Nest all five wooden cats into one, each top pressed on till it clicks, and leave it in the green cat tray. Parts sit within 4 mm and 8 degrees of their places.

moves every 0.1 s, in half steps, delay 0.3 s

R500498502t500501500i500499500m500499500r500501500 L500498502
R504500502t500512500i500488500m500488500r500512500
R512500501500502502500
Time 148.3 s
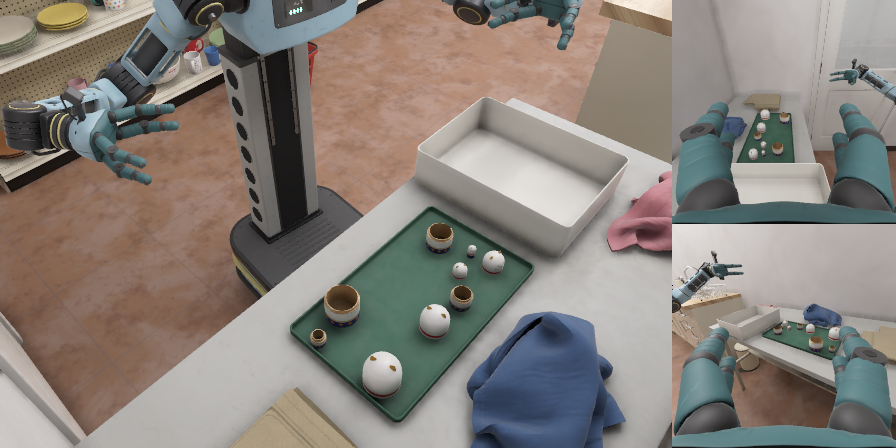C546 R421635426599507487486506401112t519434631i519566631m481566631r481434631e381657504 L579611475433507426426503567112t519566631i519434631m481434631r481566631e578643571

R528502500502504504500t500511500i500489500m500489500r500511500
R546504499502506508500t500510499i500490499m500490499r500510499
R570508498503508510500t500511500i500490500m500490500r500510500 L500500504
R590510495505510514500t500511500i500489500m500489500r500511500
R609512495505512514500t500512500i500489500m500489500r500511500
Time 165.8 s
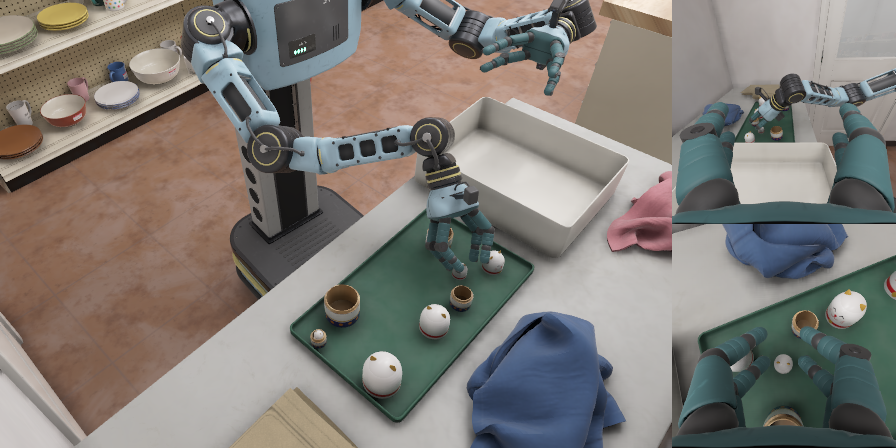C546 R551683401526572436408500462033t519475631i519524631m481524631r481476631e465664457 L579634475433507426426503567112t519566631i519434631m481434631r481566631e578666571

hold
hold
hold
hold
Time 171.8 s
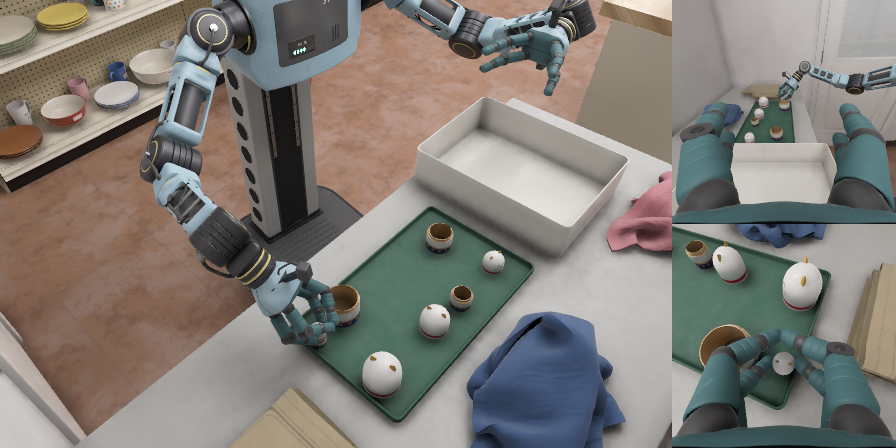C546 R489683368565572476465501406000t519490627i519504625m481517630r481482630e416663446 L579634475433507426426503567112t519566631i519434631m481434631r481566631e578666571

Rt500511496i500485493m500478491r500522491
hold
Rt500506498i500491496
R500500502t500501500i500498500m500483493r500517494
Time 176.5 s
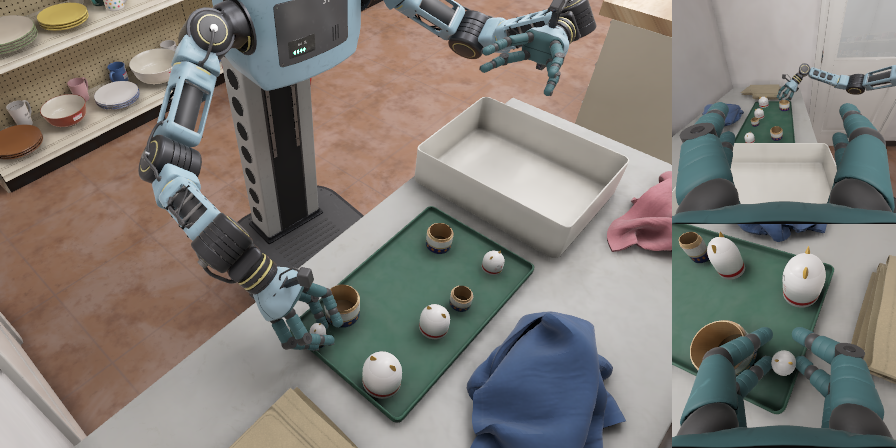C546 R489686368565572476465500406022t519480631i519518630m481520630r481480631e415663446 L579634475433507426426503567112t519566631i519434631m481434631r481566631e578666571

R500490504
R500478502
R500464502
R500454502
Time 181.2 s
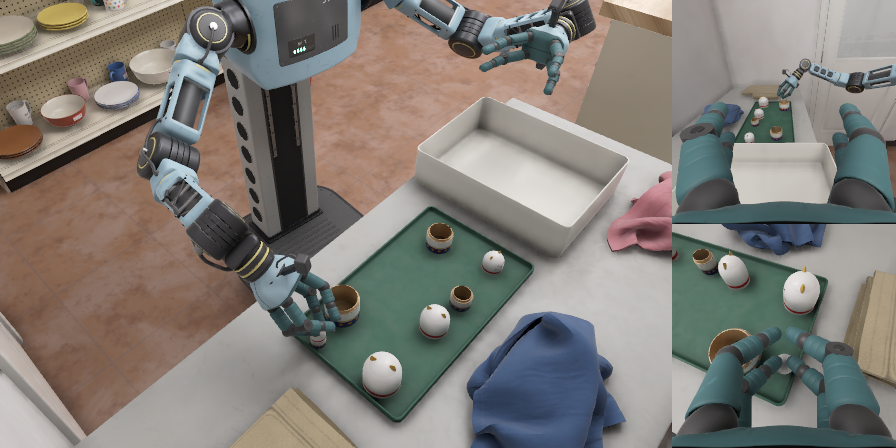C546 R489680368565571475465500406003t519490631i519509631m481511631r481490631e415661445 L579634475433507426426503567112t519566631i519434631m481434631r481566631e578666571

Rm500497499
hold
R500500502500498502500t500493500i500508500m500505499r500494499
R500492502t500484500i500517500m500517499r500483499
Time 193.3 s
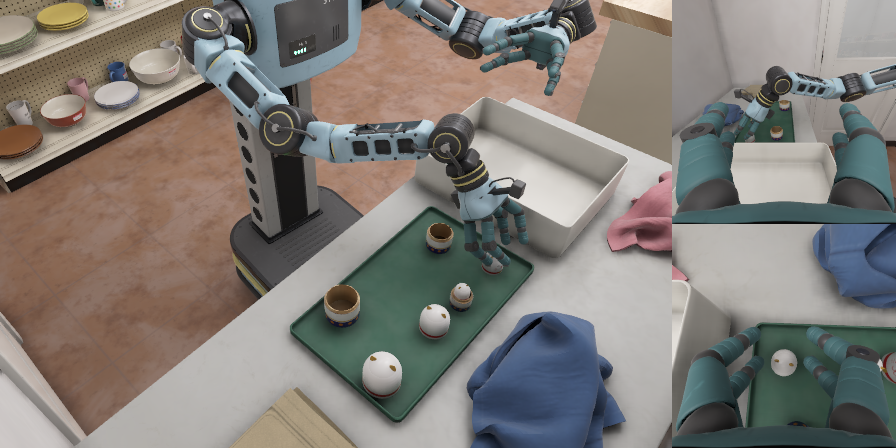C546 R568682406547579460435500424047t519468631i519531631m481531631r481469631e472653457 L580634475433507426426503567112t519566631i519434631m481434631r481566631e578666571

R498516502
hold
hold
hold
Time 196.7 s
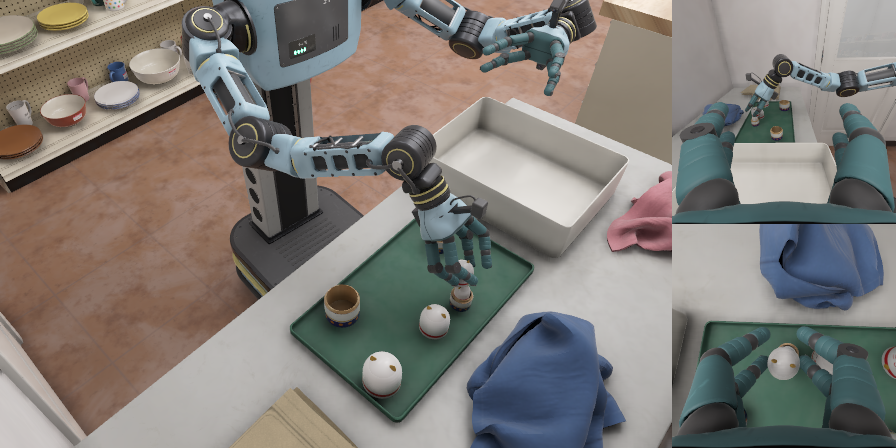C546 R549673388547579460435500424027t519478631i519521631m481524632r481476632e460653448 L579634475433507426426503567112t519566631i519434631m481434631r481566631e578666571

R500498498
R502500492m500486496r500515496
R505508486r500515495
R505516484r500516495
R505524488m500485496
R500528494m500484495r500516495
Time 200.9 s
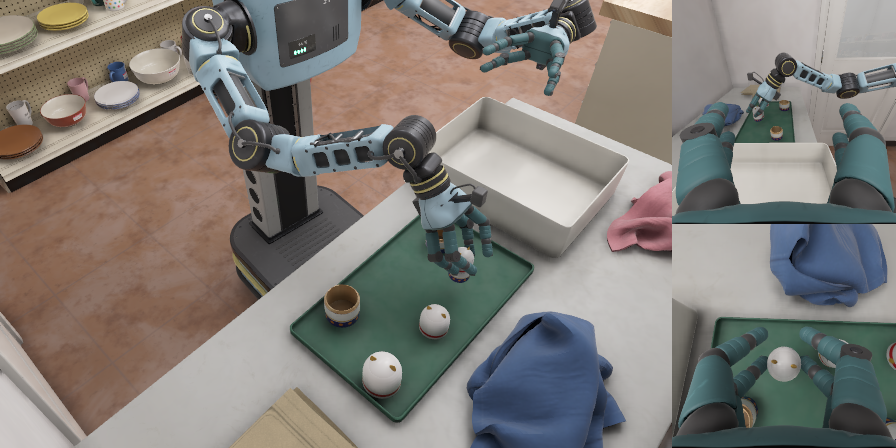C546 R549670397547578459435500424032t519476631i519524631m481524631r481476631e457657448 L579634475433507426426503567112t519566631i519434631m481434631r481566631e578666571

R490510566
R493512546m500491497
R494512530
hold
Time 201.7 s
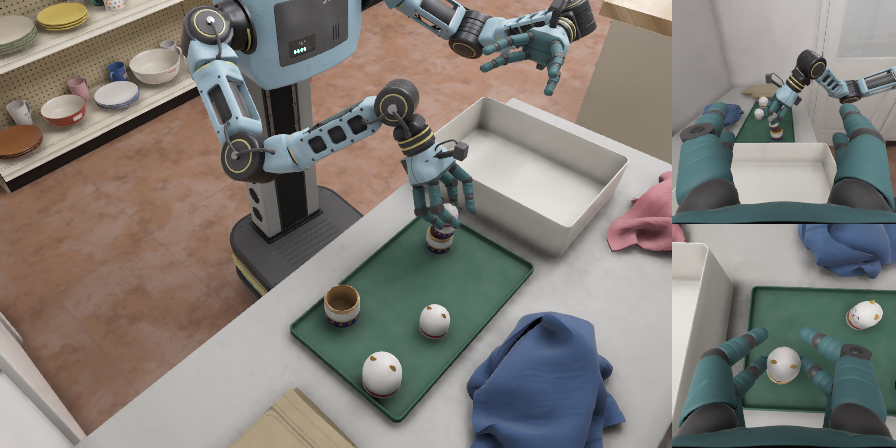C546 R546670418547579460435500424032t519476631i519524631m481524631r481476631e454664450 L579634475433507426426503567112t519566631i519434631m481434631r481566631e578666571

Rr500509498
hold
R496498504
R494500506m500492499
R493508510
R493518510
R494528508
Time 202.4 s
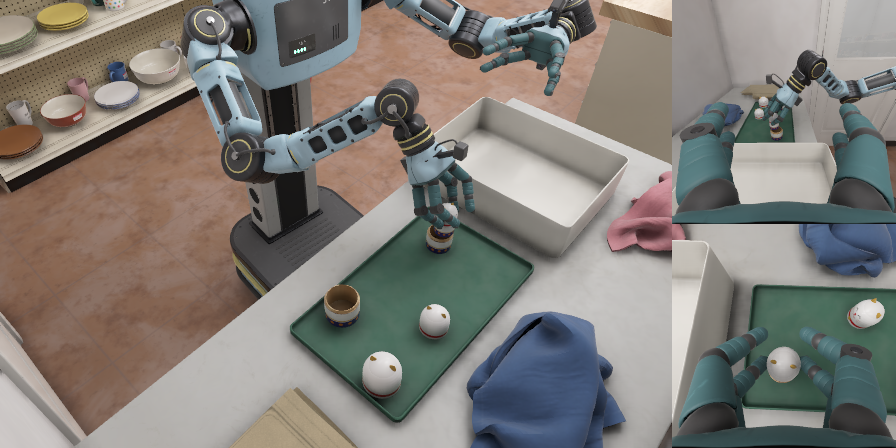C546 R546671418547579460435500424032t519476631i519524631m481524631r481476631e454664450 L579634475433507426426503567112t519566631i519434631m481434631r481566631e578666571

R496534504
R496534502
R498530502
R498524502e492506500
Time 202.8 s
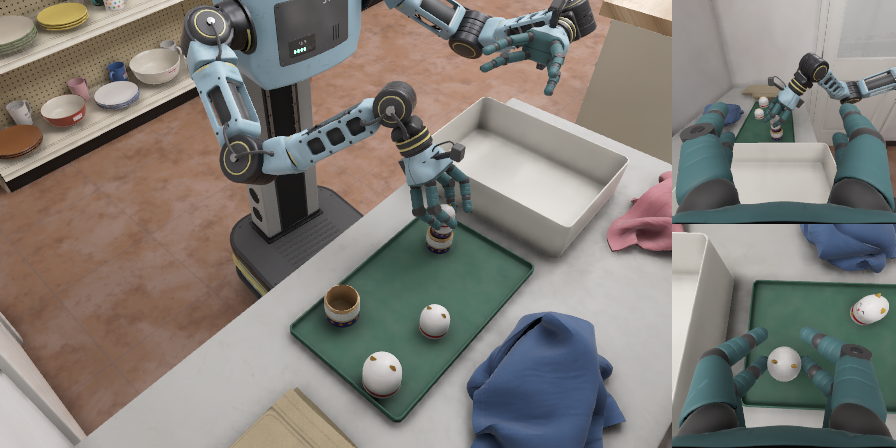C546 R545673419547579460435500424032t519476631i519524631m481524631r481476631e453665451 L579634475433507426426503567112t519566631i519434631m481434631r481566631e578666571

R498518502
R496514500
R498508500
hold
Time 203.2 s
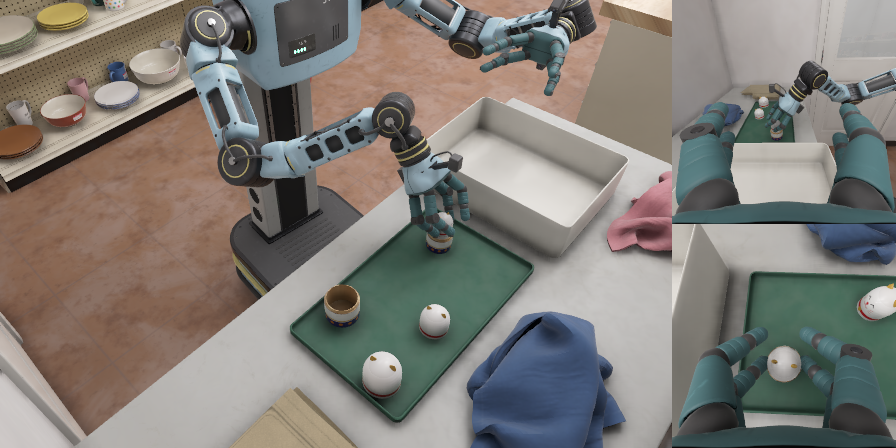C546 R545678420547579460435500424032t519476631i519524631m481524631r481476631e451668452 L579634475433507426426503567112t519566631i519434631m481434631r481566631e578666571

hold
Rm500492497
hold
hold
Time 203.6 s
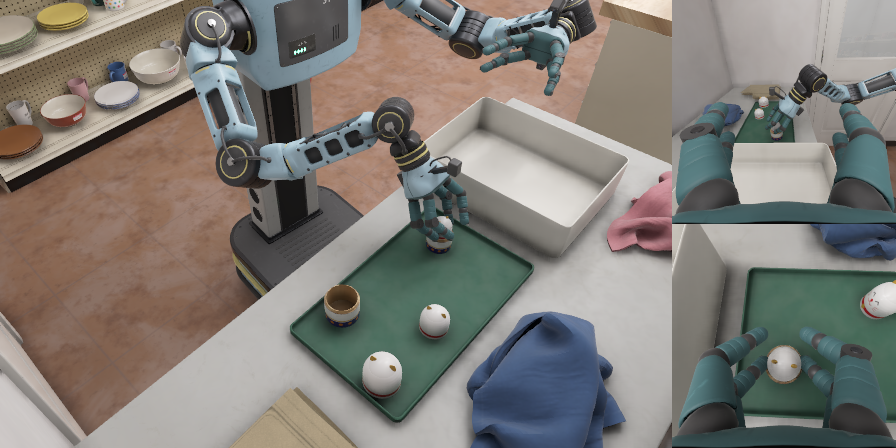C546 R545680419547579460435500424032t519476631i519524631m481524631r481476631e450668452 L579634475433507426426503567112t519566631i519434631m481434631r481566631e578666571

hold
Rt500492500i500508500m500499499r500501499
Rt500487500i500513500m500507500r500493500
Rm500509500r500491500
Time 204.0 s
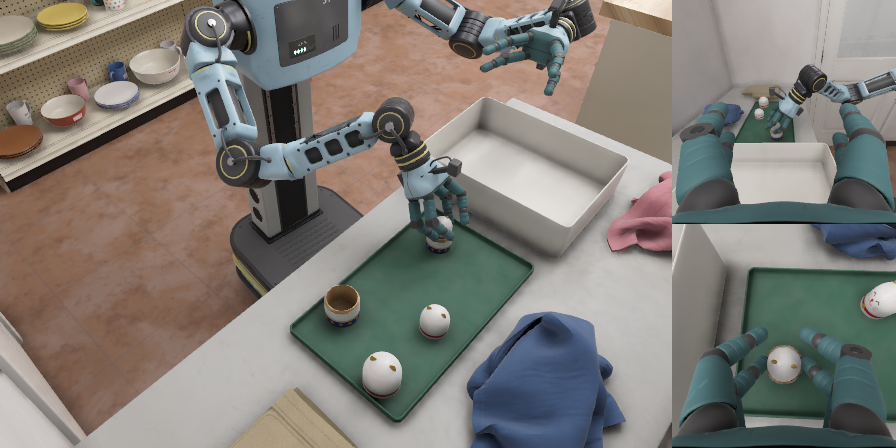C546 R545680419547579460435500424032t519476631i519524631m481524631r481476631e450668452 L579634475433507426426503567112t519566631i519434631m481434631r481566631e578666571

Rm500510500r500489500
Rm500508500
hold
Rr500497500
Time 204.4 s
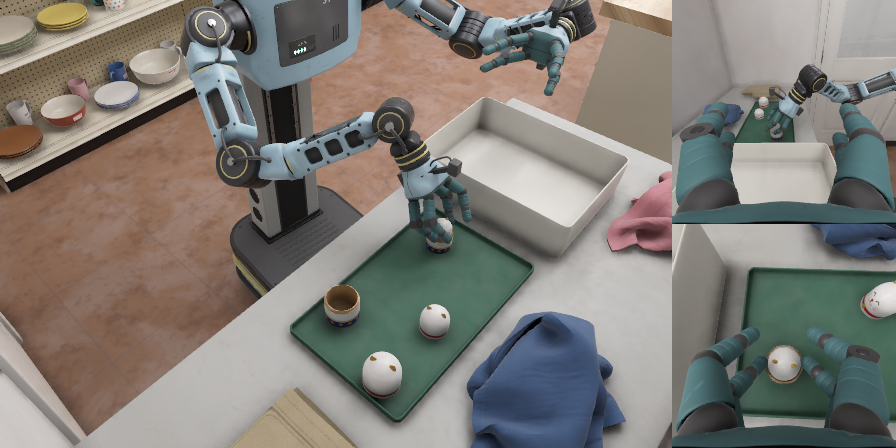C546 R545680419547579460435500424052t519465631i519534631m481529631r481471631e450668452 L579634475433507426426503567112t519566631i519434631m481434631r481566631e578666571

hold
hold
R498490502
R498480502
R496458500
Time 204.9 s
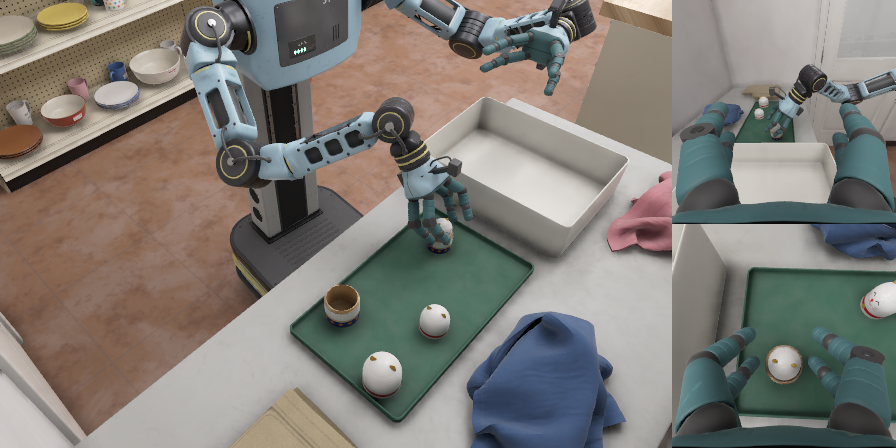C546 R545680419547579460435500424057t519463631i519537631m481536631r481463631e450668452 L579634475433507426426503567112t519566631i519434631m481434631r481566631e578666571

R494442492
R490436461500504500500
R485444425500506500500
R478460394500508500500
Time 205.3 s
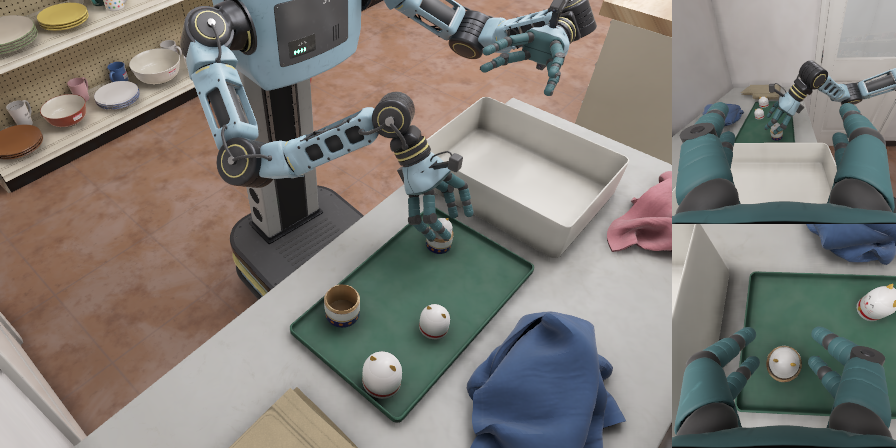C546 R545675419547579460435500424057t519463631i519537631m481536631r481463631e451666451 L579634475433507426426503567112t519566631i519434631m481434631r481566631e578666571

R475476376
R474492370500506498500
R474504370500506498500
R473514378498506498500
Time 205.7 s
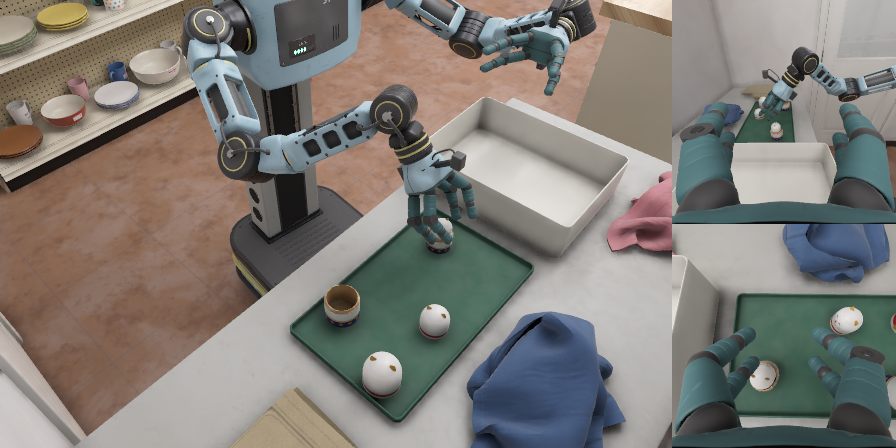C546 R543668404545579459432500426057t519463631i519537631m481536631r481463631e453660448 L579634475433507426426503567112t519566631i519434631m481434631r481566631e578666571

R476520392498506500500
R479526413
R484528433498504500500
R489526455
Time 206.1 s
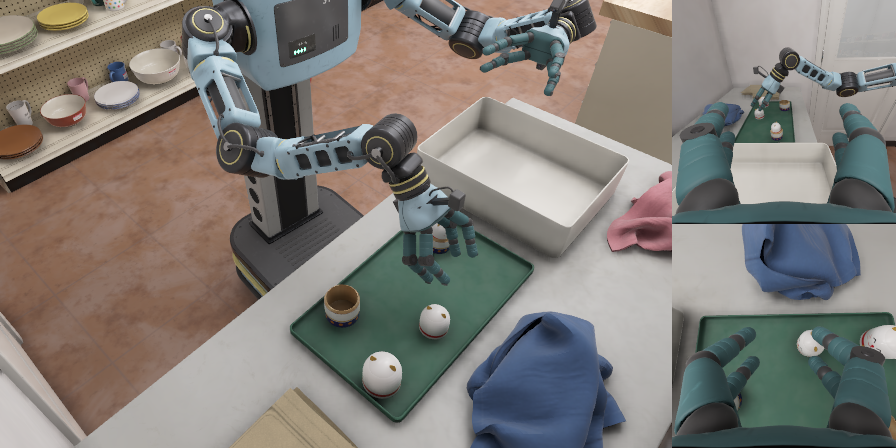C546 R539669384544579458430501428057t519463631i519537631m481536631r481463631e454654446 L579634475433507426426503567112t519566631i519434631m481434631r481566631e578666571

R492520473
R495512488498502500500
hold
hold
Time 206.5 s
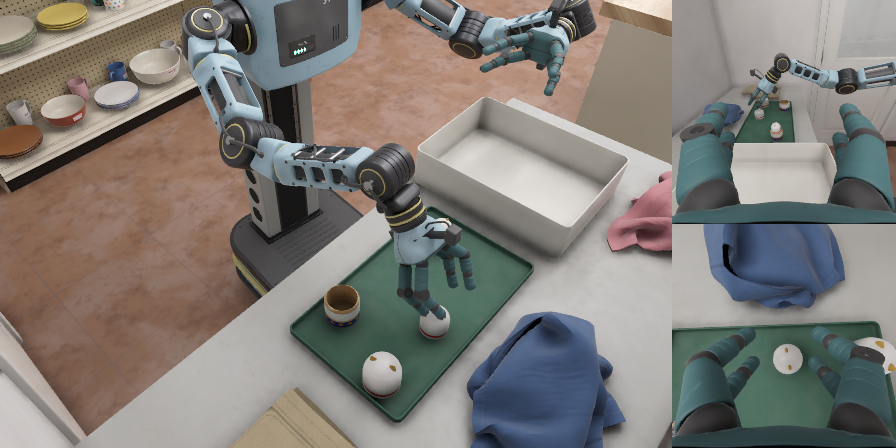C546 R537674374543579457429501429057t519463631i519537631m481536631r481463631e456651445 L579634475433507426426503567112t519566631i519434631m481434631r481566631e578666571

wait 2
R498502502
R500508502
R500518502
R498528502
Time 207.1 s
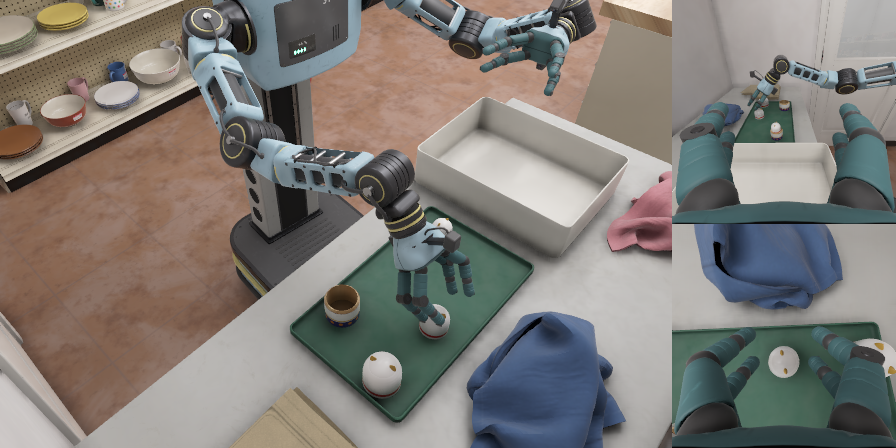C546 R537675374543579456429500430057t519463631i519537631m481536631r481463631e456651445 L579634475433507426426503567112t519566631i519434631m481434631r481566631e578666571

R498538502e494510504
R498544502
R498542502
R498536502
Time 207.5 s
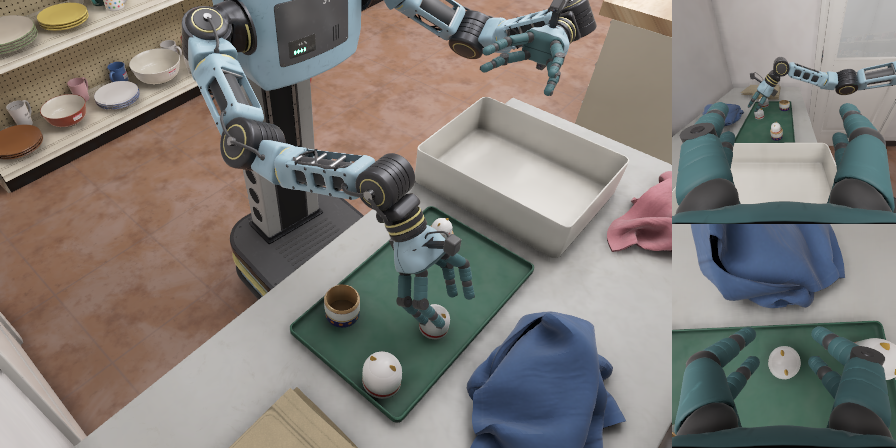C546 R537678374543579456429500430057t519463631i519537631m481536631r481463631e456653446 L579634475433507426426503567112t519566631i519434631m481434631r481566631e578666571

R498526502
R498518502
R498510502
hold
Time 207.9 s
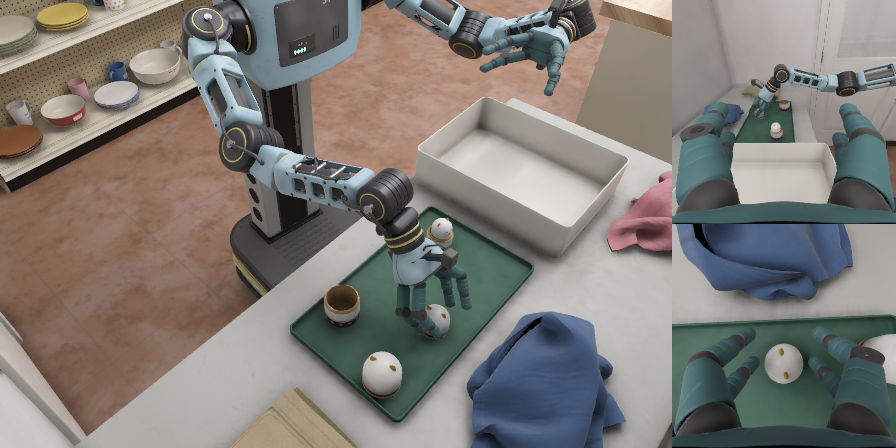C546 R537685374543579456429500430057t519463631i519537631m481536631r481463631e455655446 L579634475433507426426503567112t519566631i519434631m481434631r481566631e578666571

hold
hold
Rt500506500i500494500m500495500r500506500
Rt500511500i500490500r500510500
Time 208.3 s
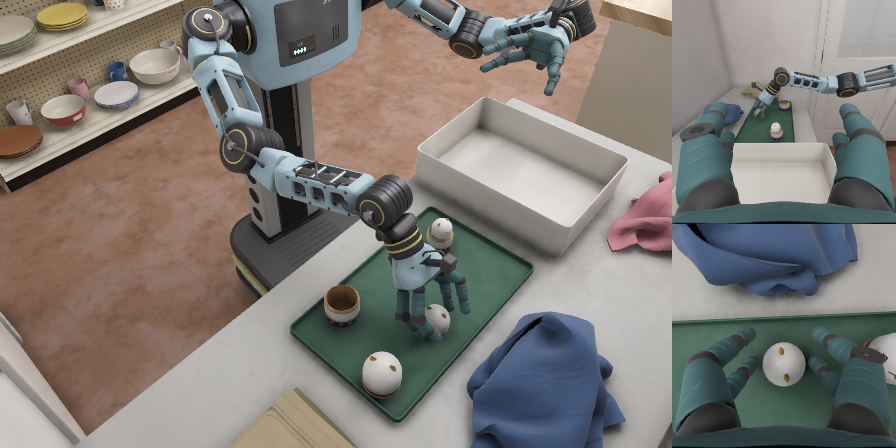C546 R537687374543579456429500430057t519463631i519537631m481536631r481463631e455655447 L579634475433507426426503567112t519566631i519434631m481434631r481566631e578666571

Rt500505500i500495500r500506500
Rt500505500i500495500m500495500r500505500
Rt500503500i500496500m500495500r500504500
Rt500501500i500499500m500499500r500501500
Rt500503499i500494499m500494499r500507499
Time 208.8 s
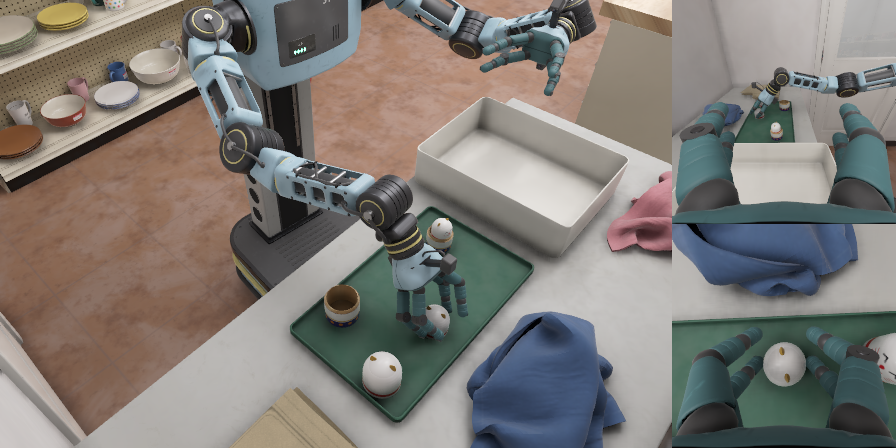C546 R537687374543579456429500430043t519471631i519530631m481532631r481470631e455655447 L579634475433507426426503567112t519566631i519434631m481434631r481566631e578666571

Rt500508497i500487496m500486497r500515496
Rt500513496i500479493m500477494r500523493
Ri500483495m500478495
Rt500494503i500509503m500496501r500502501
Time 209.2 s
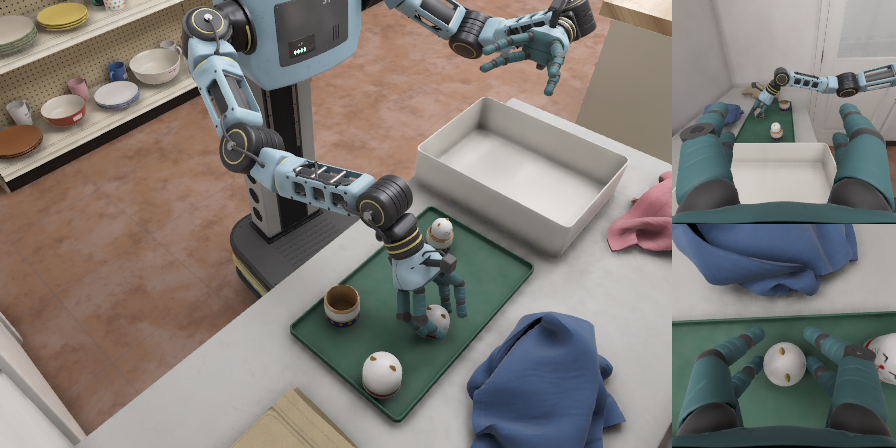C546 R537687374543579456429500430037t519474631i519526631m481531631r481471631e455655447 L579634475433507426426503567112t519566631i519434631m481434631r481566631e578666571

R498490504i500515505m500495501
R498482506m500494500
R499466514m500493500r500505500
R502452526t500499500m500493499r500506499
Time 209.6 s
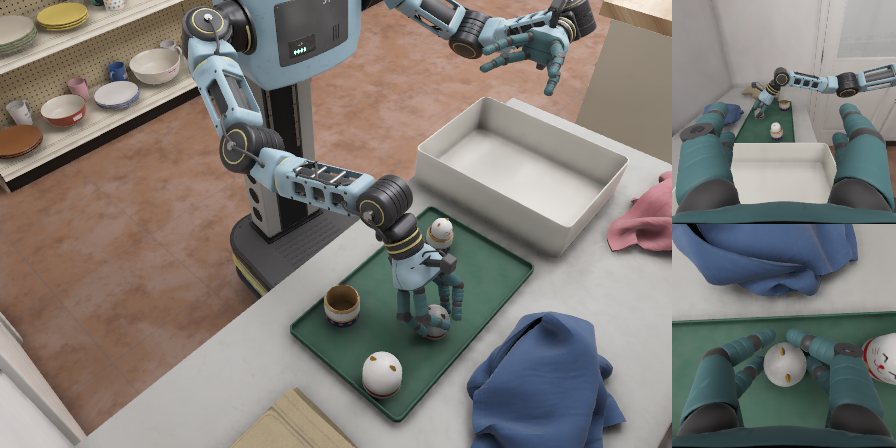C546 R537687374543579456429500430012t519483628i519511627m481530631r481472631e455655447 L579634475433507426426503567112t519566631i519434631m481434631r481566631e578666571

R507438547m500492499r500507499
R512430567r500508498
R517428585m500491498r500509498
R520432599r500510498
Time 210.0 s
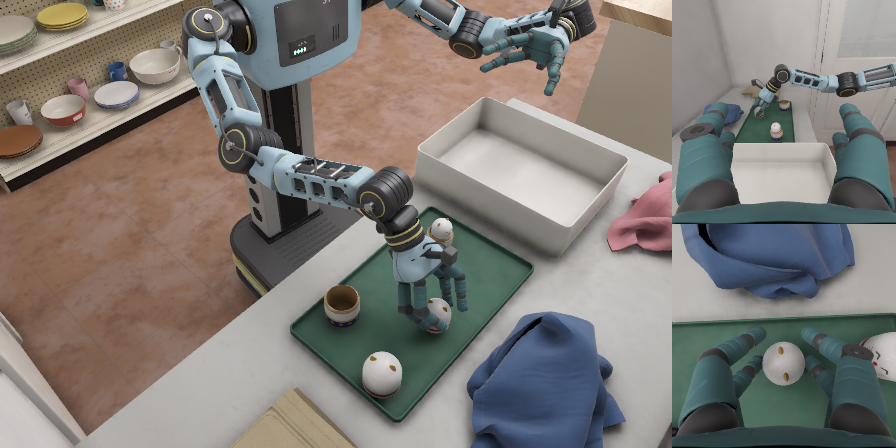C546 R537681376543579456429500430036t519474632i519526631m481530632r481469632e454655446 L579634475433507426426503567112t519566631i519434631m481434631r481566631e578666571

R522442608m500490498
R523454612r500511498e509508509
R522470608m500489497e511508509
R520484597r500512497
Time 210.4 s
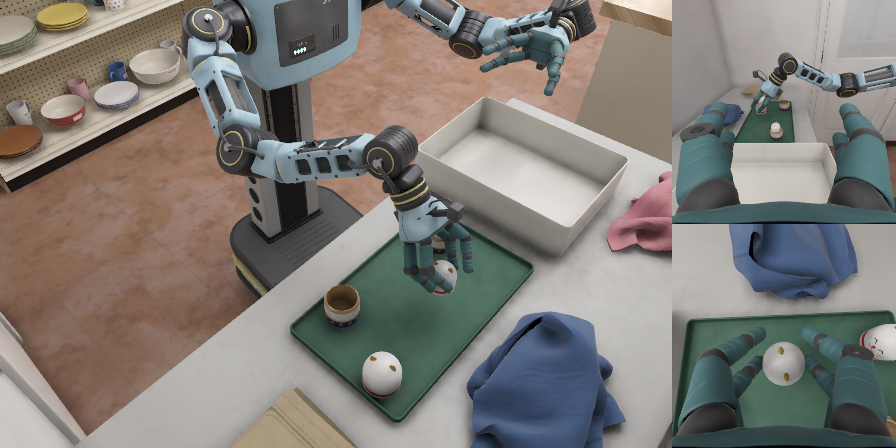C546 R540671388543579456429500430036t519474631i519526631m481529632r481470632e454656446 L579634475433507426426503567112t519566631i519434631m481434631r481566631e578666571

R515498581m500488497r500513497
R512510563
R507514543m500487497r500514497
R504514526
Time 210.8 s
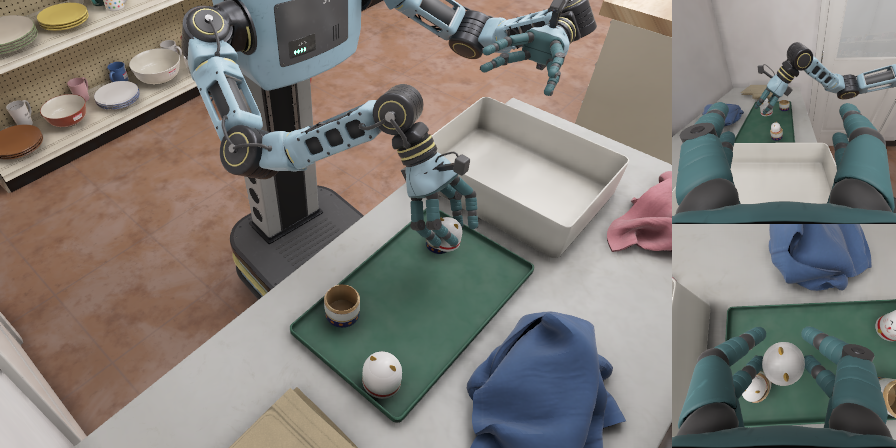C546 R544665405543579456429500430036t519474631i519526631m481529632r481470632e455658448 L579634475433507426426503567112t519566631i519434631m481434631r481566631e578666571

R501508514m500486497r500515497
Rm500486496r500516496
R498502502m500485496
Rr500517496
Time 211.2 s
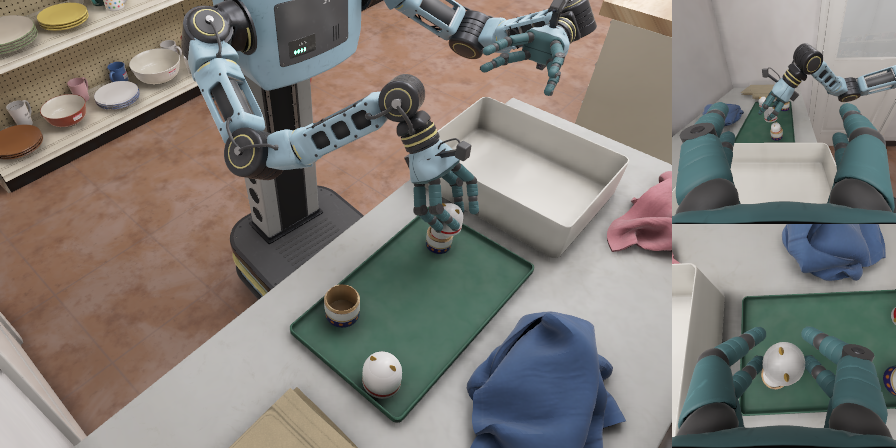C546 R546667414543579456429500430036t519474631i519526631m481529631r481470632e456660449 L579634475433507426426503567112t519566631i519434631m481434631r481566631e578666571

Rm500484496
hold
R496498504m500483496r500518495
R496498508r500519495
R493500516m500482496
R492504528m500481495r500519495
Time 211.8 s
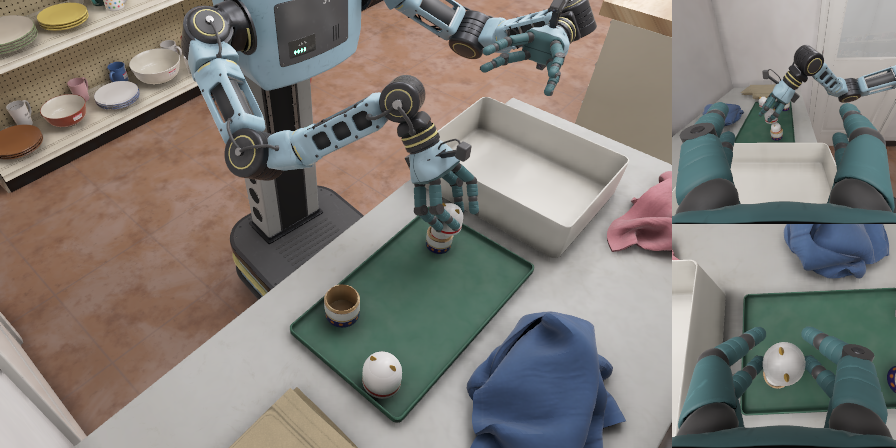C546 R546668414543579456429500430036t519474631i519526631m481529631r481471631e456661450 L579634475433507426426503567112t519566631i519434631m481434631r481566631e578666571

R490514529r500520495
R492526526m500480495r500520494
R493536516r500521494
R496538508m500479495
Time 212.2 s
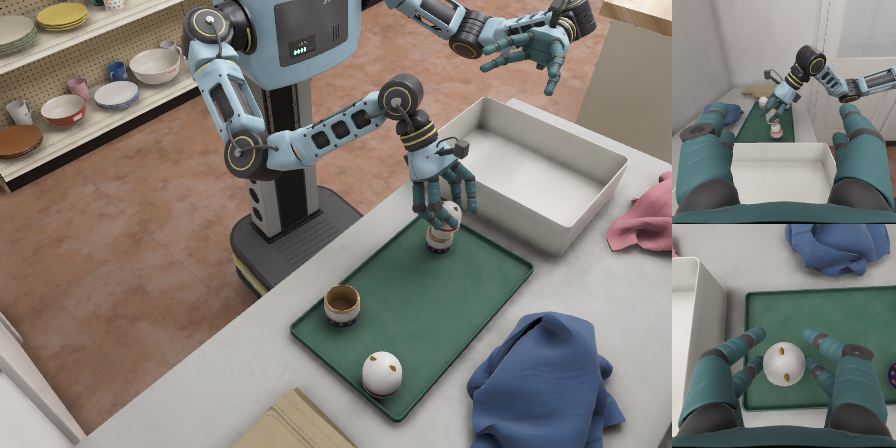C546 R545668417543579456429500430036t519474631i519526631m481529631r481471631e455663450 L579634475433507426426503567112t519566631i519434631m481434631r481566631e578666571

R498534502m500479494r500522494
R498528500m500478494
R498522500
R498516502m500477494r500523493
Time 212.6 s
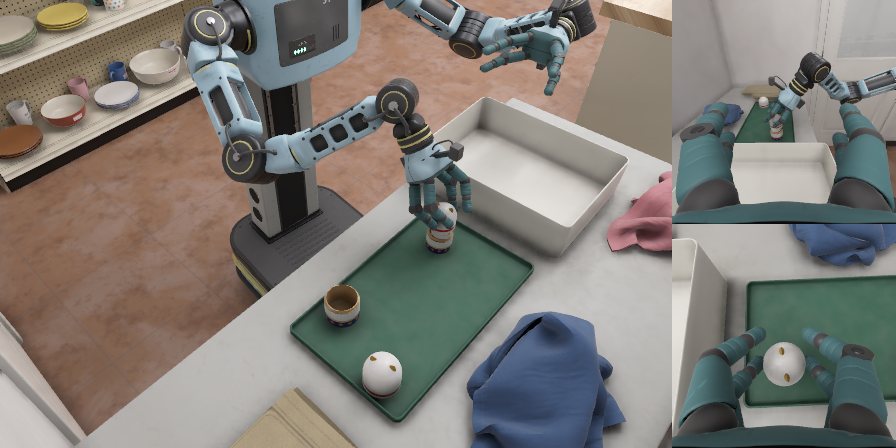C546 R545673420543579456429500430036t519474631i519526631m481529631r481471631e454665451 L579634475433507426426503567112t519566631i519434631m481434631r481566631e578666571

R498508502
Rm500476493r500524493
hold
Rm500475493r500525493
